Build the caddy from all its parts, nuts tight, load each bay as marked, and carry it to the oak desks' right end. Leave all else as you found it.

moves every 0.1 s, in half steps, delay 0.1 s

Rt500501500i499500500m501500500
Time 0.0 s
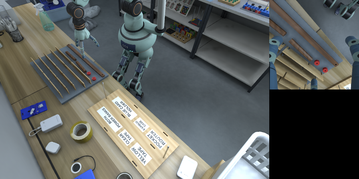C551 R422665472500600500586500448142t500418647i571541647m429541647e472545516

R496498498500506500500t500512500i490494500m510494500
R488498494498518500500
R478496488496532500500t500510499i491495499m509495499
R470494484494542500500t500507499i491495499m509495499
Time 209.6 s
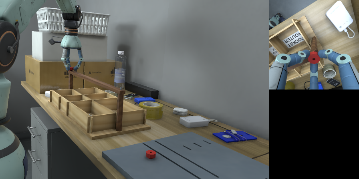C511 R431533554500600499542501591020t500482646i515509646m484509646e430446471

Ri469482475m531482475
Rt500521488i475484482m525484482
Rt500520489i477484483m523484484
hold
hold
R500498500
hold
R500496500
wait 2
R500496500500516500500
R500496500500534500500
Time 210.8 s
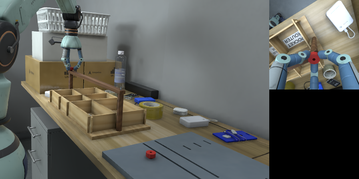C511 R431533554500600499546501589019t500483646i515509645m485510645e430446471

R500496500500540500500t500522487i474484481m524482481
R500496500500540500500t500525485i470484477m526479478
R498496500500540500500t500528482i466483473m528476474
R498496500500538500500t500529481i463484471m528475473
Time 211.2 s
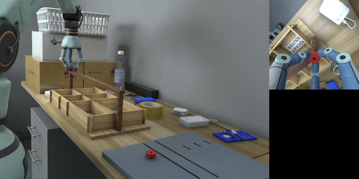C511 R431533554500600499570501572019t500483645i519505645m488510644e430446471

R498496500502526500500i461485470m527477475
Ri460487471m526479477
hold
Ri459488470m525478477
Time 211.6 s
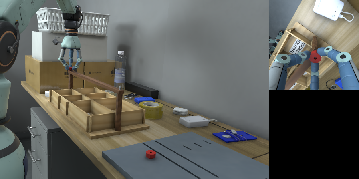C511 R430533555500600500577500564018t500484645i520505646m488508644e430446470

hold
Rt501528482i458489469
hold
R500494498
hold
Rt501527483i457489469m524477478
Rt501527483
Rt501527482m524477477
R502496498498498500500t501514493i475491487m514488491
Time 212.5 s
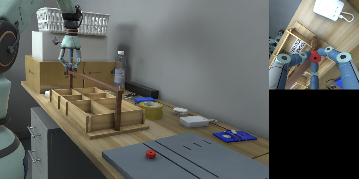C511 R430533554500600500577500564018t500484645i520506646m488508644e430446470

R502496498498492500500t500499500i500499500m501500500
R500496498500476500500t500498500i502501500m499502500
R500496498500456500500t500496500i503502500m497502500
R500498500500432500500t500493500i504504499m493504500
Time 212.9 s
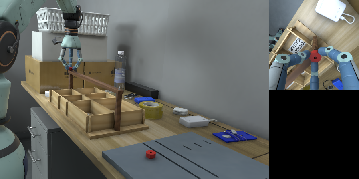C511 R431532554500600500567500574023t500482645i523507647m486509645e430446470

R500500500500410500500t500492501i503506499m490505501
R500502500500420500500t500494501i501506500m492504502
R500500500500460500500t500496501
Ri499501500
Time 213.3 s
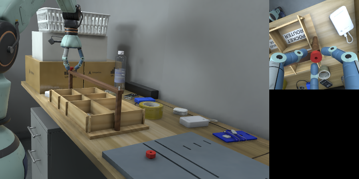C511 R431532554500600500519500598038t500474646i525513646m477514646e430446470

Ri499500500
Rm499500500
R500502500500500500500
Rt500506500i495498500m505497500
R498502502t500511500i490495500m510494500
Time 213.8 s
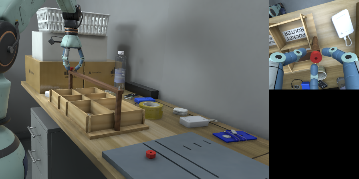C511 R431532554500600500518500598035t500475647i523513646m478513646e430446470

R495504507t500504500i497499500m503498500
Rt500509496i488493495m511493495
Rt500519490i475486485m524486485
Rt500523488i472484482m528484482
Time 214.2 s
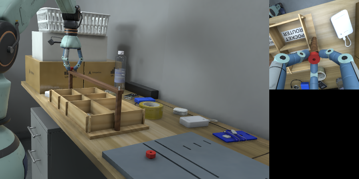C511 R430533555500600500518500598020t500482645i516509645m484509645e430447471

hold
Ri475487484
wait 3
R502500500
hold
R502500502t500521488i473486482m528483480
Rt500524486i470484478m531482476
Rt500527483i467483474m534480472
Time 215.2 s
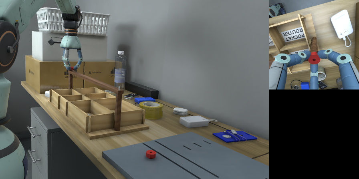C511 R430533555500600500518500598019t500483645i515508645m484509645e430447471

Rt500528482i466482472m535479470
R502500500500508500500i466483473m535479471
R502500500500524500500
R502500500500536500500
R502500500500540500500
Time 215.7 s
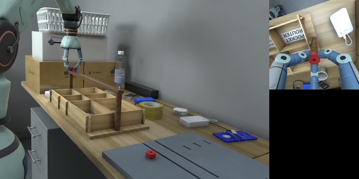C511 R430533555500600500529500596018t500483645i516506645m486510645e430447471

R500500500500542500500i463486472m532477471
R500500500500542500500
R500500502500532500500i460490472m529474472
Ri460492472m527472472
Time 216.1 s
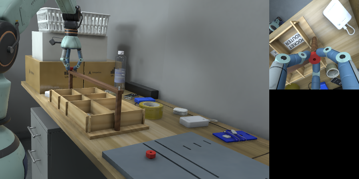C511 R430533555500600499558501582019t500484645i519502644m490514644e430447471

R498500502500504500500i459494472m527470472
hold
Ri459495472m526469471
Rt501524486i461498476m523469475
Rt501522488i462500479m520469478
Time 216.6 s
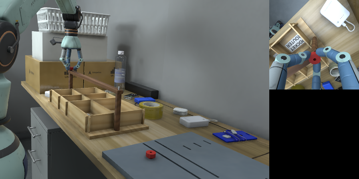C511 R430533555500600500559501581019t500484644i518502644m489514644e430447471

Rt501521488i464501480m518470479
Rt501520489i465502481m517470480
Rt501520489i466502482m517470480
Rt501519490i467502483m517471481
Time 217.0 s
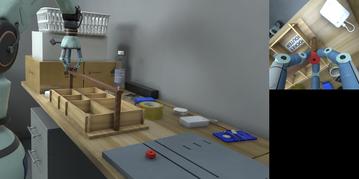C511 R430533555500600500558500581019t500482645i511514644m487511645e430447471

Rt501520490i472496484
R500500498500508500500t501520490i478490486m516473482
R498500500500522500500i498486497m515473483
R498500502500530500500t501522488i502483498m517481485
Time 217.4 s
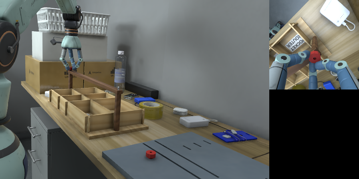C511 R430533555500600499564501577008t500490643i490510633m491493638e430447471

R500500502500520500500t500510495i506489503m514504496
Rt500507497i509492505m511506499
Rt500508497
Rt500509497i508492505m511505499
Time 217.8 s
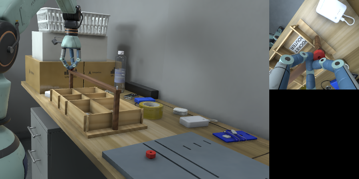C511 R431533555500600499571501571005t500490644i492507635m491494640e430447471

R496500503t500506499i510494507m508506502
R496488503t500504499i512495508m506507503
R498476502t500503499i513496508m505508503
R498470502t500496501i515503507m496509504
